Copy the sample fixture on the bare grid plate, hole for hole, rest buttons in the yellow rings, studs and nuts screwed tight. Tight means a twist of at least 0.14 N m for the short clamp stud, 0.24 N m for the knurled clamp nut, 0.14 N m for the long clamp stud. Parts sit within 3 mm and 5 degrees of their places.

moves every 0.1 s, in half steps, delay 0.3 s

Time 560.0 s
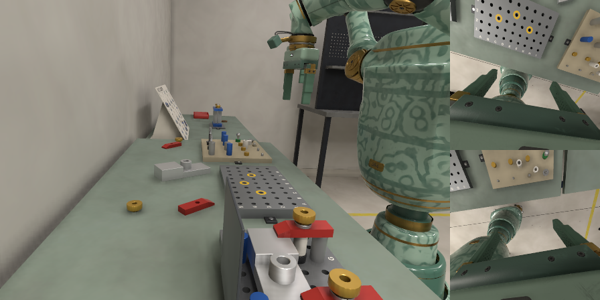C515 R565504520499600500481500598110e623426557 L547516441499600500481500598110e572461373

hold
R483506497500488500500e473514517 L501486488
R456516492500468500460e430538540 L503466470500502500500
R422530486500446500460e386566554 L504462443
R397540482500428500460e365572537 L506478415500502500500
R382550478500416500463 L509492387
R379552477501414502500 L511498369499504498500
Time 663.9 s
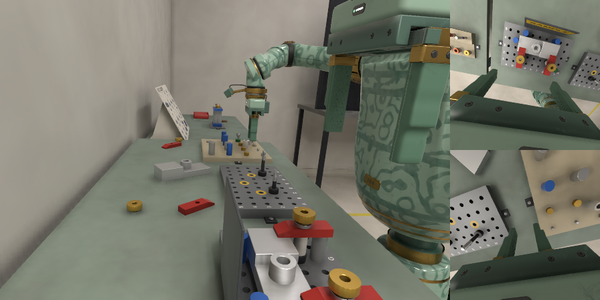C515 R524550475500600498497502600035e560478534 L534516317500600500490500599110e593477278

R497536526500496500500
R498522510
hold
hold
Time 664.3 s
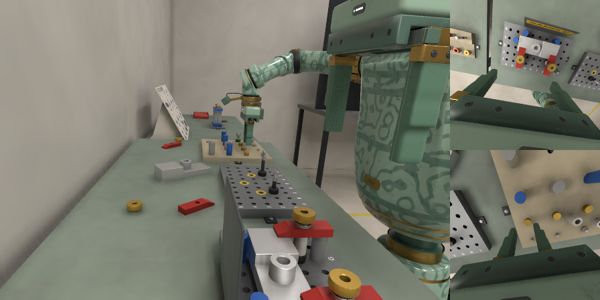C515 R522558489499600498491501600035e569484541 L534516317500600500490500599110e593477278

hold
R503518501
R505536502
R505538502
R503526501
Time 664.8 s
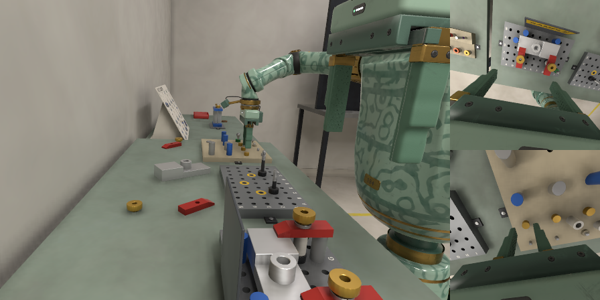C515 R522560489499600498491502600035e570485541 L534516317500600500490500599110e593477278

R502512499
hold
hold
R500500500501500502465
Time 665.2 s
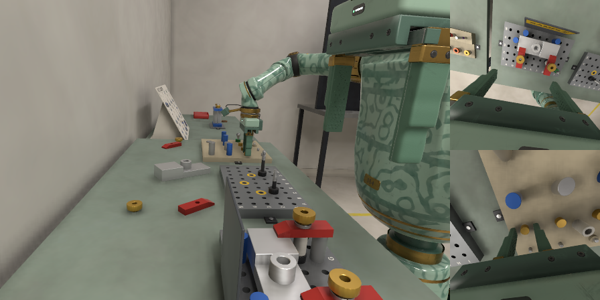C515 R522567490500600498491502600035e569487540 L534516317500600500490500599110e593477278

hold
hold
hold
hold
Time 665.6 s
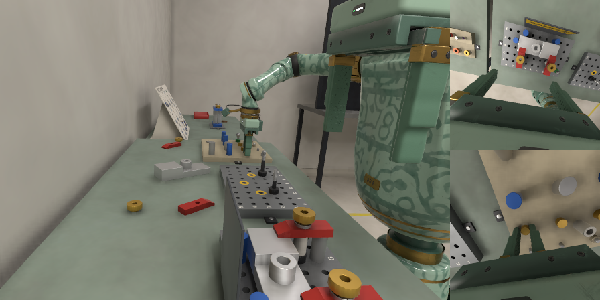C515 R522567490499600499491501600016e568487540 L534516317500600500490500599110e593477278

hold
R502480499
R501458497
R502438486
R501430469e487470491
R501440442
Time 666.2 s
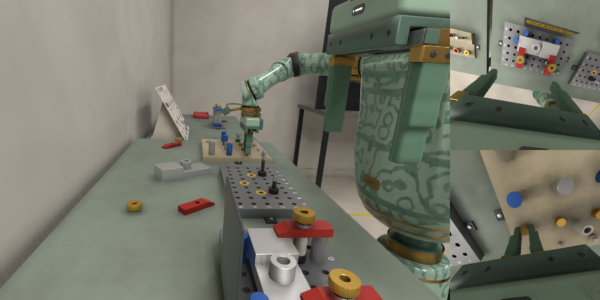C515 R523565490499600499491501600016e569487541 L534516317500600500490500599110e593477278

R501454418
R502464395
R502464382
R503464375
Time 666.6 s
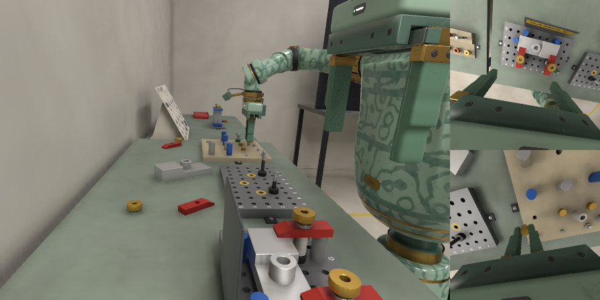C515 R523552481499600499491501600016e567482539 L534516317500600500490500599110e593477278

R503464375
R503466375
R502464373
R503464375
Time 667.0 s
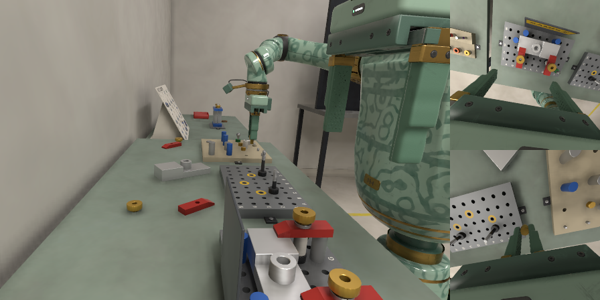C515 R523545456499600499491500600016e550474525 L534516317500600500490500599110e593477278

R503464375
R504468381
R502474391
R501496404
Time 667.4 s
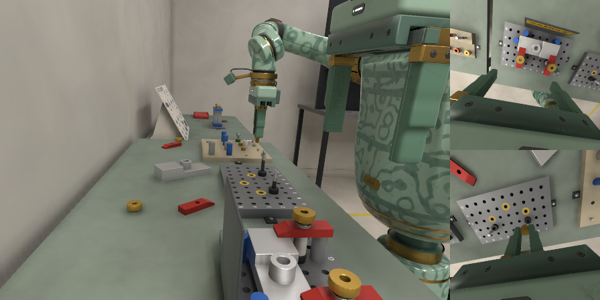C515 R524538430500600500491500600016e537466502 L534516317500600500490500599110e593477278

R501526427
R500560458
R499584485
R499592498
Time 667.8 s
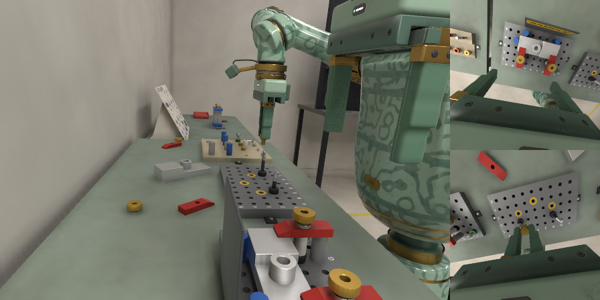C515 R525535409500600500490501600016e533462480 L534516316500600500490500599110e593477278

R501588502
R501572502500500500500
R501552502
R501528502
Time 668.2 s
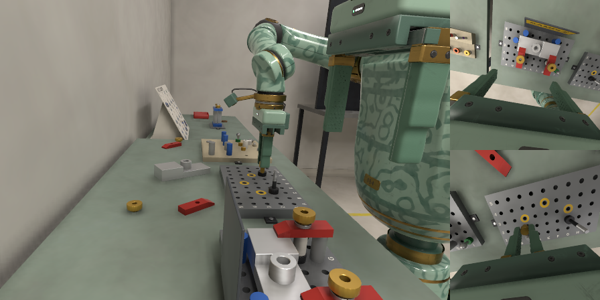C515 R525552405500600499491501600016e530471473 L534516317500600500490500599110e593477278

hold
hold
hold
hold
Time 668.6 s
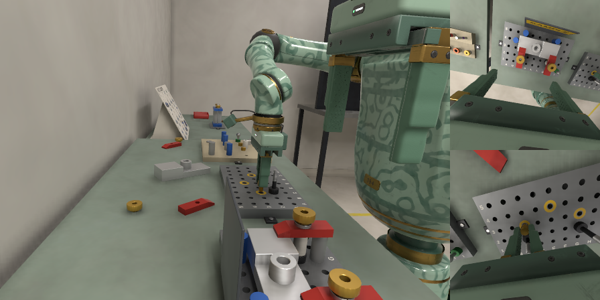C515 R525561405500600499491501600016e528479471 L534516316500600500490500599110e593477278

hold
hold
R498500501
hold
hold
R503498501
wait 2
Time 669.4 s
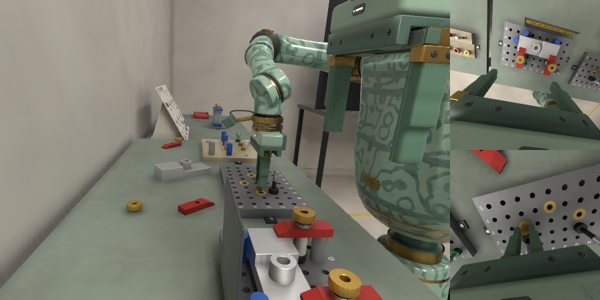C515 R525562405500600499491501600016e528479472 L534516316500600500490500599110e593477278

R502500499
R504504498
R504508498
R502510499
R500510500
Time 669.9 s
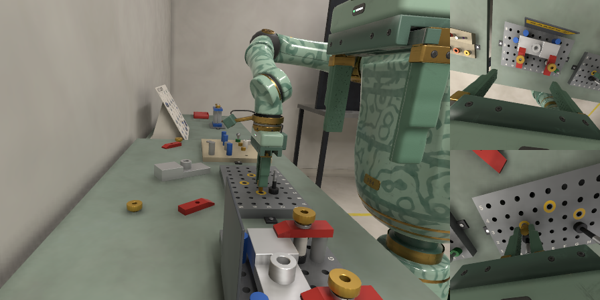C515 R525561405500600499491501600016e528479472 L534516317500600500490500599110e593477278

R500510500
R501510502
R503510501
R502510499
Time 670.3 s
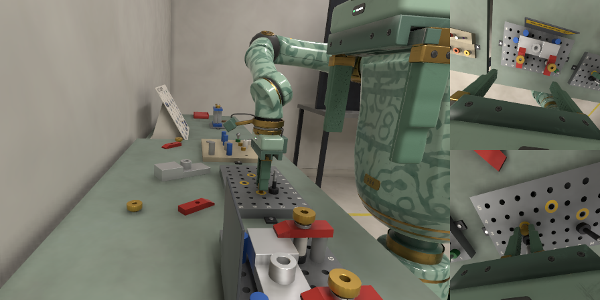C515 R525564405500600499491501600016e528481471 L534516316500600500490500599110e593477278

R500508500
hold
hold
hold
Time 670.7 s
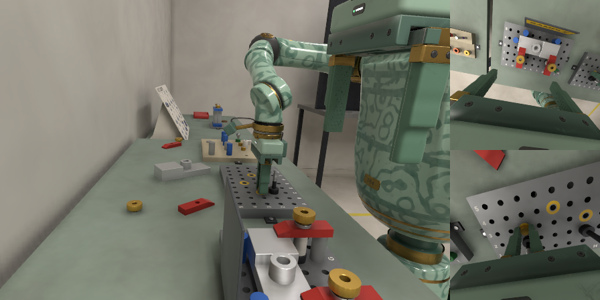C515 R525566405500600499491501600016e528482471 L534516317500600500490500599110e593477278

R500500500
hold
hold
hold
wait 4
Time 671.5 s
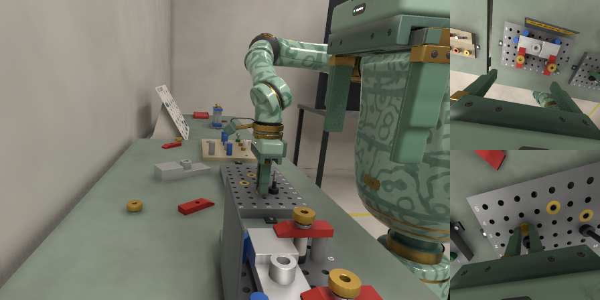C515 R525566405500600499491501600016e528482471 L534516317500600500490500599110e593477278

R500498500500500500510
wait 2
R503500501
R503494501
R501470502
R501442502
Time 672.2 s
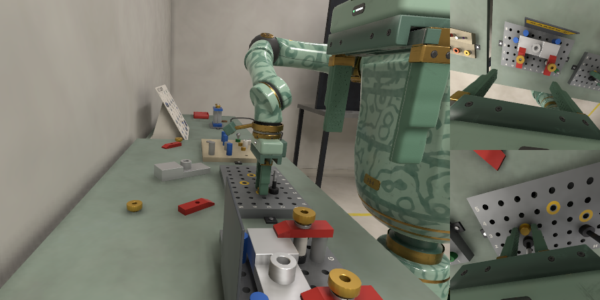C515 R525566405500600499491501600026e528482471 L534516316500600500490500599110e593477278

R501420502
R500412504
R497414517500496500500
R497428537499492498507
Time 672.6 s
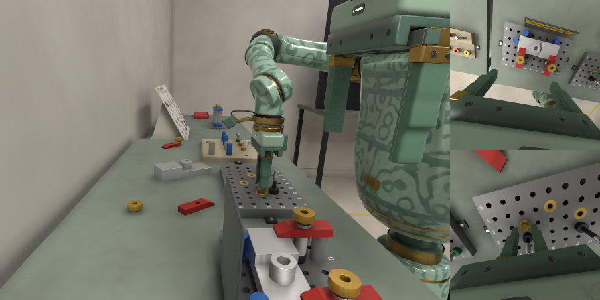C515 R525560405500600499491501600026e528478472 L534516316500600500490500599110e593477278

R499460563499490498500
R498490589502488499500
R497510610502486499500
R495516622502484499500
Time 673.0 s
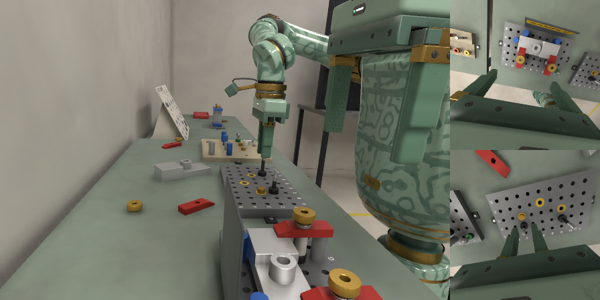C515 R525543408500600498488502599026e531467478 L534516316500600500490500599110e593477278

R497518625502482499500
R498518627500482500500
R496520628500482500500
R497520630502482499500
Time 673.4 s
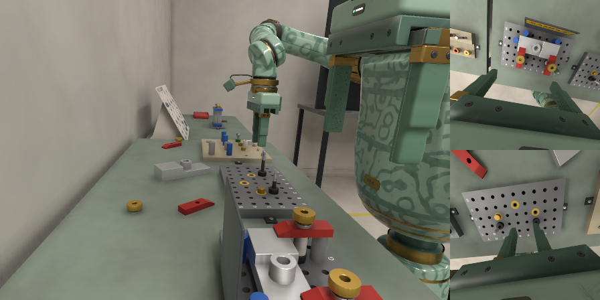C515 R524543430500600498478502598033e535468499 L534516316500600500490500599110e593477278

R495520626502482499500
R495520626502482499500
R496520628502482499500
R497520630503482501500
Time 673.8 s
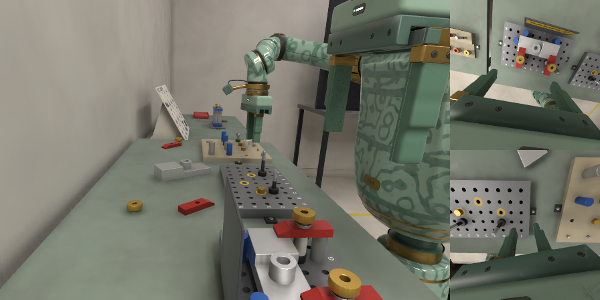C515 R523546456500600498465502594033e548475523 L534516317500600500490500599110e593477278

R497520625503484501500
R498522618502484499500
R498524603502486499500
R497528583503488501500
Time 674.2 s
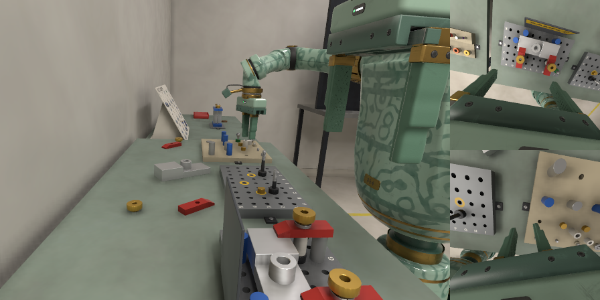C515 R522550482499600498453502589033e566482539 L534516317500600500490500599110e593477278

R497532555503490501500
R498534529
R499522512
R500506504500498500500
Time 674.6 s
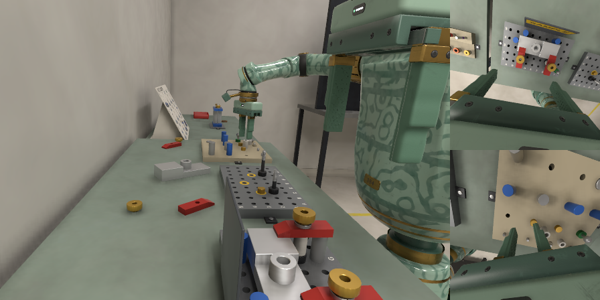C515 R521555504499600498445501583033e579487545 L534516317500600500490500599110e593477278

hold
R502498499
R502504499
R500520500
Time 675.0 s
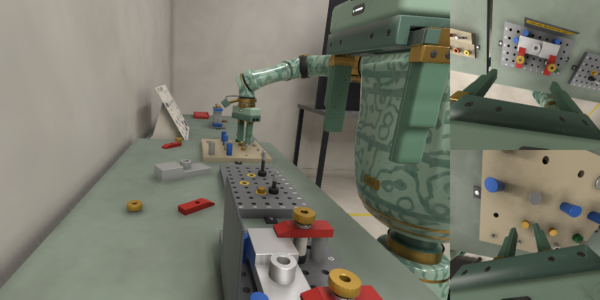C515 R521560507499600498442501582033e580488546 L534516317500600500490500599110e593477278

R500536500501500502500
R500536500
R501524502
R501512502
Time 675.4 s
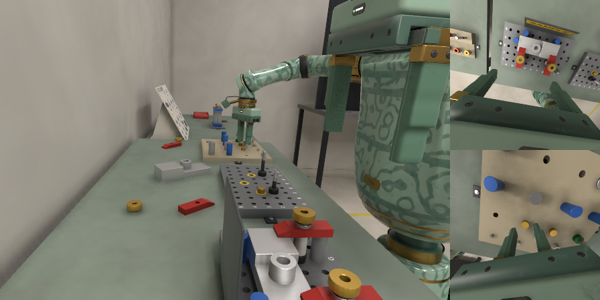C515 R521562507499600498442501581033e580488545 L534516317500600500490500599110e593477278

hold
hold
R502498499500500500466
hold
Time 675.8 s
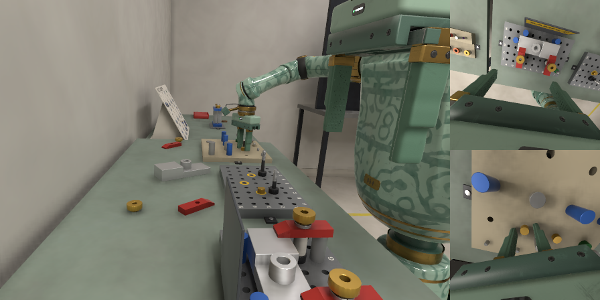C515 R521567508499600499442500581033e579489545 L534516317500600500490500599110e593477278

hold
hold
hold
hold
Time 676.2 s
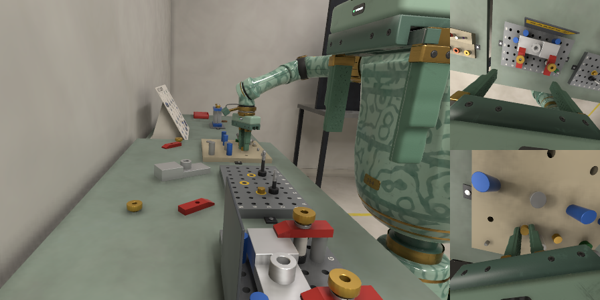C515 R521567507499600499442500581016e579489545 L534516317500600500490500599110e593477278

R500478500
R500458496
R501450469
R498454439
R495468410e442476476
R493486391e422480461
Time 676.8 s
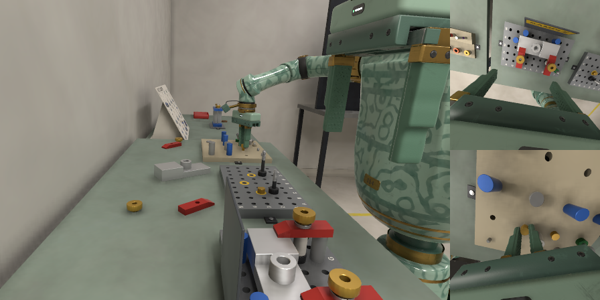C515 R521563507498600499442500581016e580489545 L534516317500600500490500599110e593477278

R493494377e409480448
R495498367
R493498364
R493498364
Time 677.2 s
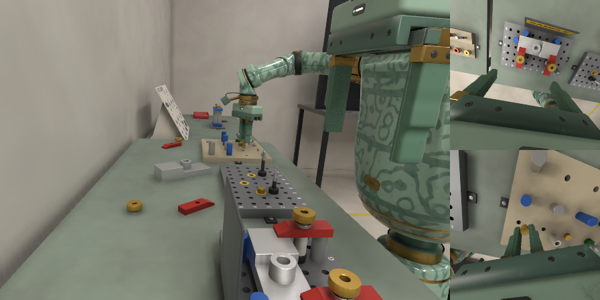C515 R520557490499600499442500581016e569485541 L534516317500600500490500599110e593477278

R493498364
R494498366
R492498367
R493498368
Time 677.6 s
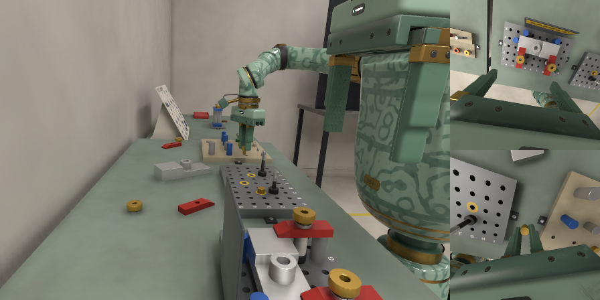C515 R518556462499600500442500581016e549482525 L534516317500600500490500599110e593477278

R495504381
R495510401
R497522433
R498530463
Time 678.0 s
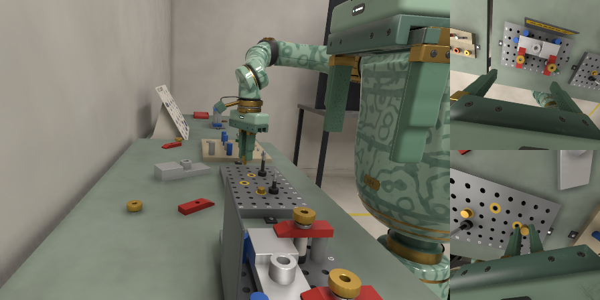C515 R517556435500600500442500581016e534480502 L534516317500600500490500599110e593477278

R498522486
hold
R502500499500500500500
hold
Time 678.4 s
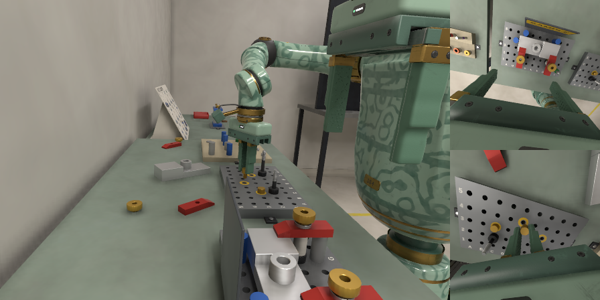C515 R516560420500600499442501581016e529483487 L534516316500600500490500599110e593477278

hold
R501500502
R501502502
R501506502
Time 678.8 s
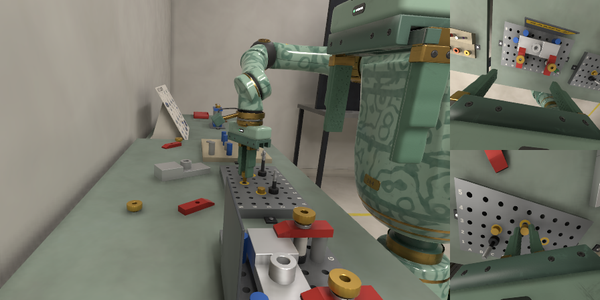C515 R516561419500600499442501581016e529484486 L534516316500600500490500599110e593477278

R502508499
R502510499
R500510500
R500510500
R502510499
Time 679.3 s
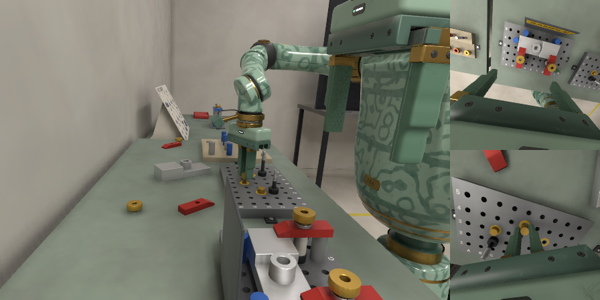C515 R516563419500600499442501581016e529485486 L534516317500600500490500599110e593477278

R502510499
R503510501
hold
hold
